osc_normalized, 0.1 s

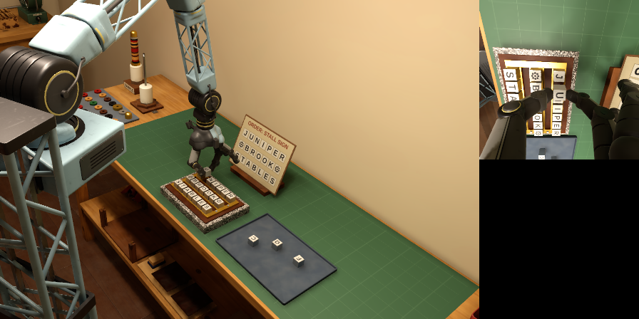R 667 -57 96, 4 -2 -100, 91 -41 4, 20, tips 0 -22 176, 30 111 167, 0 21 178, -30 111 167. Camera -579 -743 1094, 76 34 -56, 44 -90 5

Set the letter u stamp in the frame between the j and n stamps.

[-0.002, 0.000, -0.035, 0.000, -0.007, -0.012, 0.93, 0.000, 0.000, 0.000, 0.000, 0.000, 0.000, 0.000, 0.000, 0.000, 0.000, 0.000, 0.000]
